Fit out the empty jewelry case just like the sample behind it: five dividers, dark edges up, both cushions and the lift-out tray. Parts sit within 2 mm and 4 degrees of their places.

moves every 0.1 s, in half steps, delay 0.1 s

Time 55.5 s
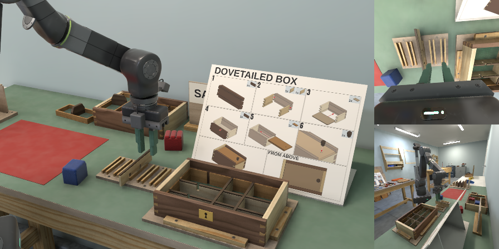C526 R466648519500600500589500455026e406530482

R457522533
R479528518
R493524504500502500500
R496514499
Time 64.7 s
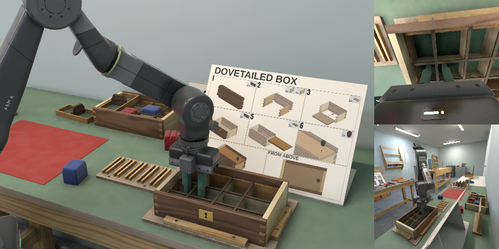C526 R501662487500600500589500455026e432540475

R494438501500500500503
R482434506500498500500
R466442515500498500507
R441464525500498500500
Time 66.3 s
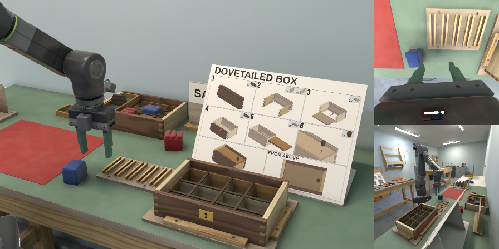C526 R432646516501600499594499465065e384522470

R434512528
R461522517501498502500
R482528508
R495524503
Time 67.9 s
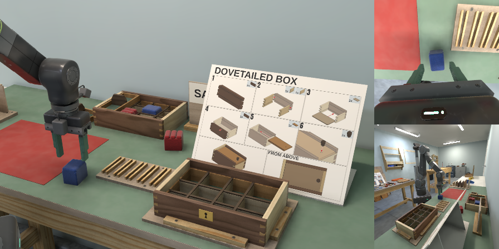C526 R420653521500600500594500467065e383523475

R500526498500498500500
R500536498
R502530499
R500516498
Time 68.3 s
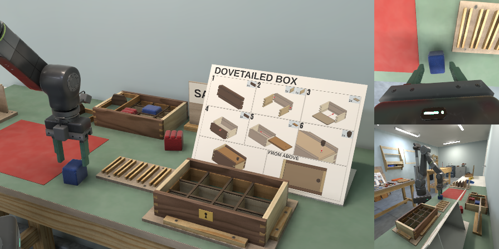C526 R420659521500600500595500468065e386525481

R499506498
hold
R500500498
R500498498500500500460
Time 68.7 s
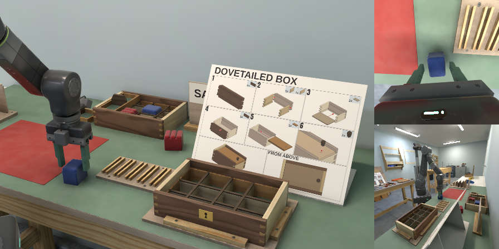C526 R420660521500600500595500468065e386525482

R500498498500500500460
R500500498500500500460
R500500498
R500500498500500500460
R500498498500500500490
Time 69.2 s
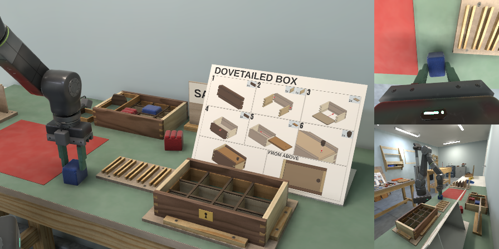C526 R420660521500600500595500468043e386525482

R500498498500500500490
R500500500500500500490
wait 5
R499492498
R501482496
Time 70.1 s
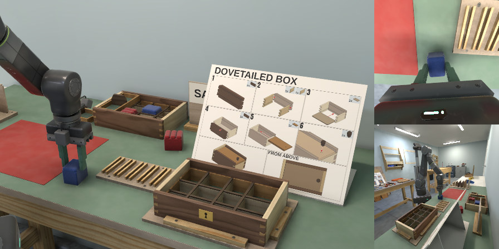C526 R420660521500600500595500468043e386525481

R507468496500504500500
R517456490500510500500
R540460479500524500500
R567468469500538500500
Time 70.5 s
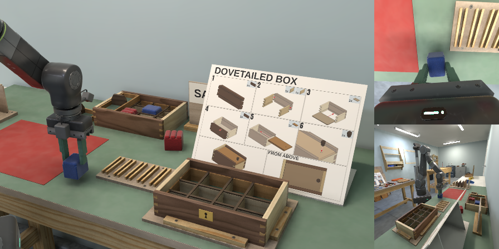C526 R423653519500600500593500463043e385523474

R590474460500550500500
R604472453500558498500
R610472450499560498500
R611472448498562500500
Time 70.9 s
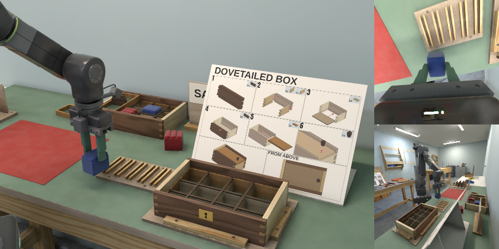C526 R442647511499600501572501430043e392523471

R611472448498562500500
R611470448499562498500
R611470448499564498500
R611472448499564498500
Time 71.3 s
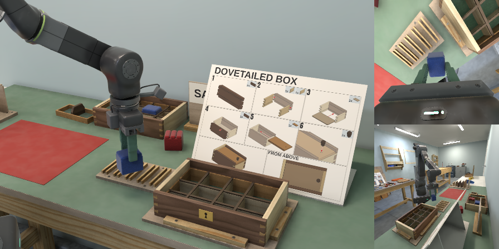C526 R466641500499600500533500406043e402525470

R610472450500562500500
R609472450500562500500
R607474449499560498500
R599476454499556498500
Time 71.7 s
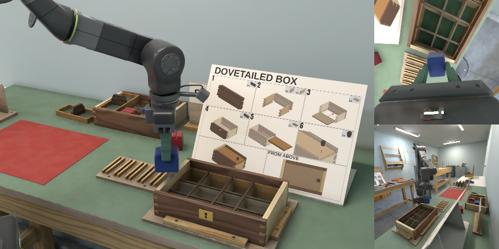C526 R490635489499600500486500401043e415530469

R579492463500546498500
R558510473500534500500
R533524483500520500500
R514532491499510498500
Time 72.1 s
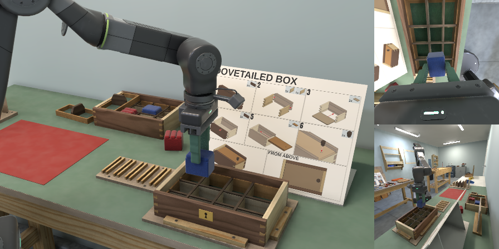C526 R506635482499600500456500410043e426535469

R503526497
R498514501500500500500
R498506501
hold
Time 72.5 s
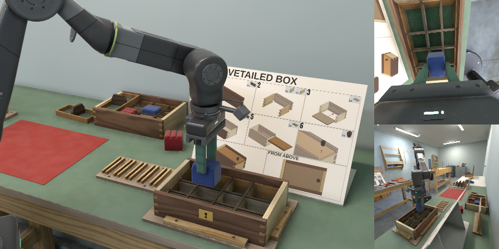C526 R508640481500600500454500411043e427536469

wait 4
R496498499
hold
hold
hold
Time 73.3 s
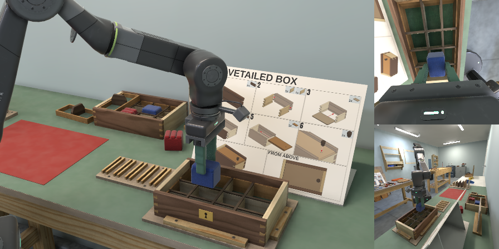C526 R507640481500600500454500411043e427536469

R498512500
R498524500
R498528500
R498526500
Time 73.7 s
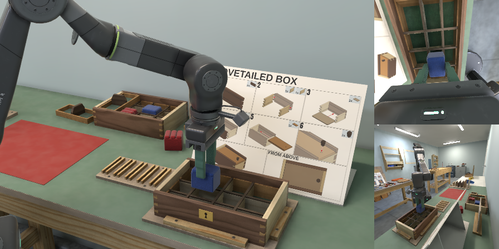C526 R507644481500600500454500411043e429537470

R498524500
R498522500
R498526500
R498530500
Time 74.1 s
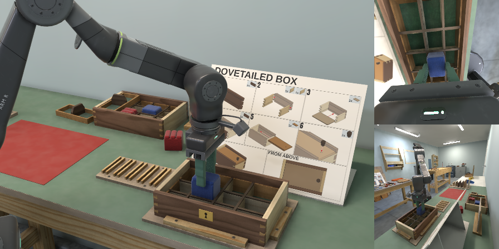C526 R507650481500600500454500411043e431539471

R498530500
R498524500
R498516500
R498512500
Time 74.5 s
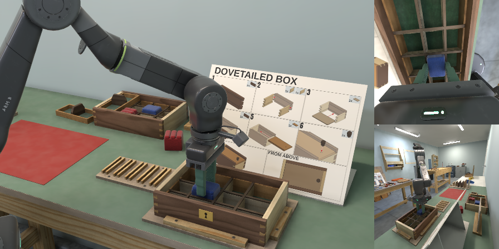C526 R507655481500600500454500411043e434541472

hold
hold
hold
R498500500500500500513
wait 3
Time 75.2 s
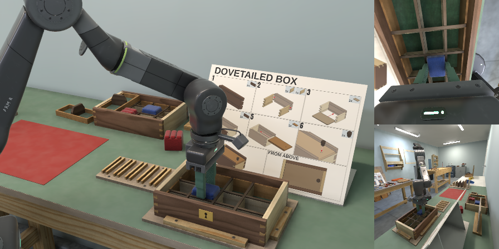C526 R507656481500600500454500411043e434541472

hold
hold
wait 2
R498490500
R498480500
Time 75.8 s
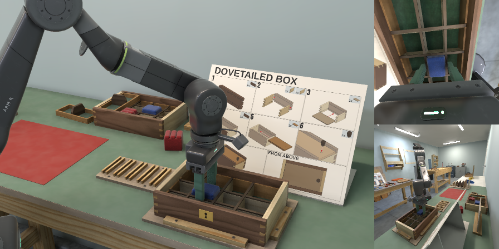C526 R507656481500600500454500411056e434541472

R497462503
R495450513500498500500
R490456535500496498500
R484474560500492500504
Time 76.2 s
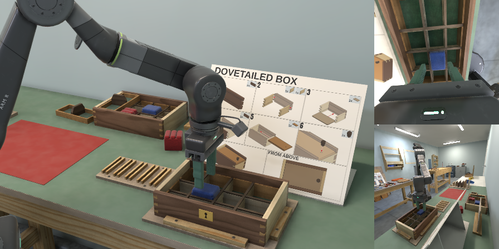C526 R506647485500600500455500410056e430538472

R477488587500488500500
R472496609500486500506
R468500618500484500500
R469500622500484500506
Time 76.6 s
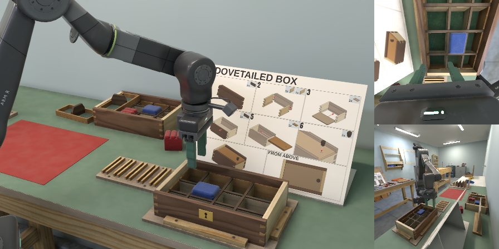C526 R501646507500600499465499406062e426539481

R469500622502484500500
R468500620502484500500
R468500620502484500500
R468500620500484500504
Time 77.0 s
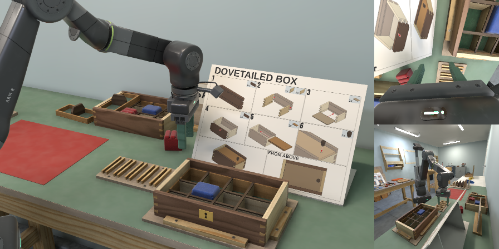C526 R494646534500600500476500403063e423543494

R468500618500484500500
R469500614502486500500
R475504599502488500500
R480510577502490500500
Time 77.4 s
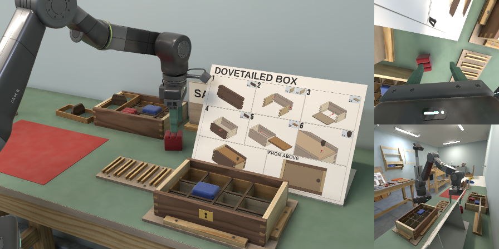C526 R488647558500600499487499401067e422549506

R487520548502492500500
R493526523
R497522505
R498514500
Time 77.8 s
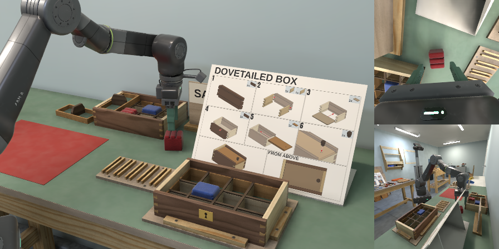C526 R486652565499600500490499400067e422554511

hold
hold
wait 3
R501498496
R501498494
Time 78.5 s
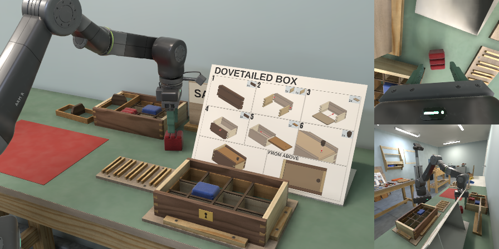C526 R486653565499600500490500400067e422554511

hold
hold
hold
R499504498
R501510496
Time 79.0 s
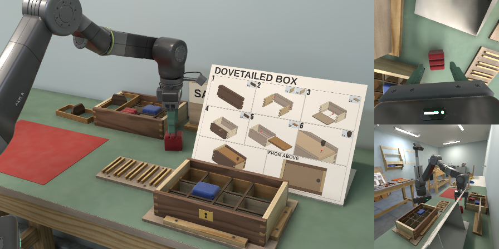C526 R486653565500600500490500400067e422554511

R501524496
R501534496
R501530496500502498500
R501516496
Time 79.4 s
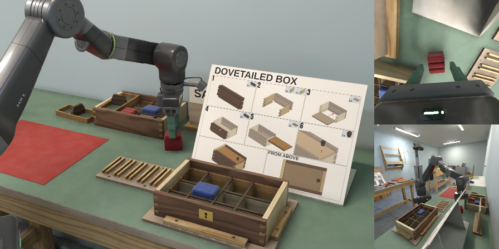C526 R486659565499600500490500400067e424556513

R499504498
hold
hold
R499498498500500500460
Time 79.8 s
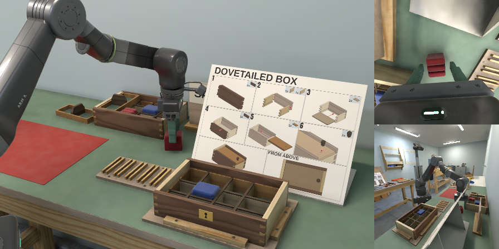C526 R487660564500600500489500401067e424556513

R499498498500500500460
R500498498500500500460
hold
R499498498500500500460
R499498498500500500490
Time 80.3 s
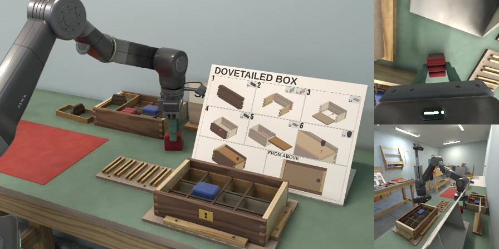C526 R487660565500600500489500401046e424556513

R499498498500500500490
R499498498500500500490
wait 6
R499490498
R499480498
R499452498
R497428495502498500500
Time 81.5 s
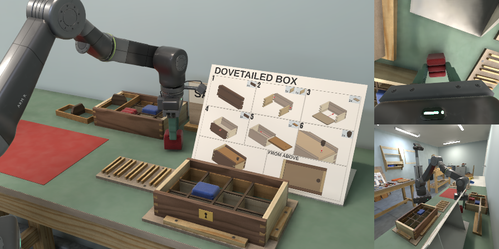C526 R487658564500600499489499401046e423555512

R492420484500494500500
R486430472500490500500
R482454463500486500500
R481478457500484500500
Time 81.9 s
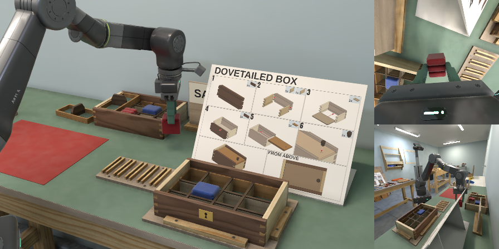C526 R485642561500600500495500400046e418546505

R483492442500478500500
R491494426500470500500
R512490406500460500500
R535490395500454502500
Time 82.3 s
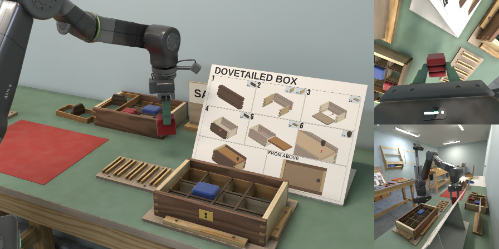C526 R483640547500600500515500401046e416540496

R558488394500454502500
R571488398498454500500
R577486401499456498500
R576486403499456498500
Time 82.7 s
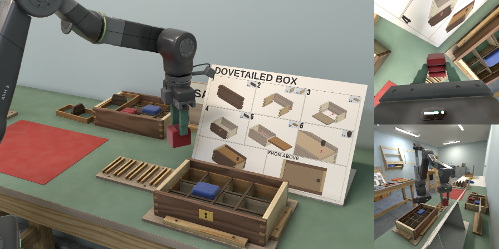C526 R496638525500600500548500412046e423539486

R578486403500456500500
R578486403500456500500
R578488403500456500500
R574488406499458498500
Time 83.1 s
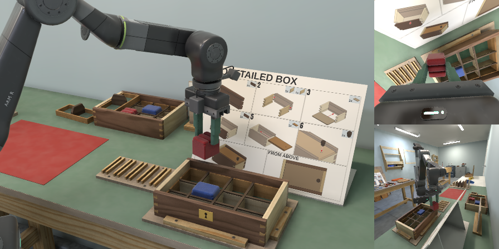C526 R513635504499600500574501432046e433542479

R562494420499464498500
R547500439498472500500
R530514462500482500500
R515526481500490500500
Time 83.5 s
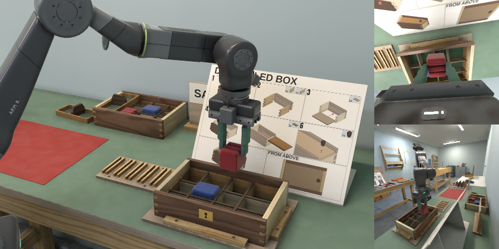C526 R526635489499600500588500452046e440547474

R503522495
R498514500
R498506500500500498500
R498500500
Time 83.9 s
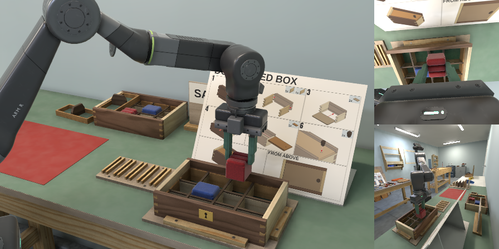C526 R527640488500600500589500455046e442548474

hold
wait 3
R498500501
hold
hold
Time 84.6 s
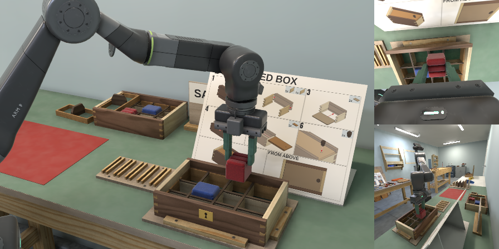C526 R527640488500600500589500455046e442548474

hold
R498512501
R498524501
R498528501
